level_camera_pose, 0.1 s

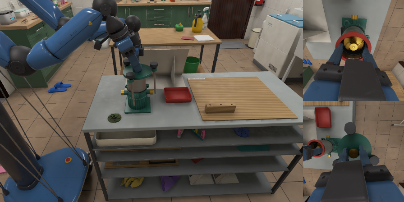R -58 310 646, 38 92 10, 24 0 -97, 36. L -87 439 878, 0 100 0, -11 0 -99, 63. Base. Camera 682, -1 59 80, 100 1 0
R485578412538592510524500403036 L478610470500600500489500401063 B500500500

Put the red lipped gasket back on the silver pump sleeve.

R485577412538592510524500403000 L478612470500600500489500401064
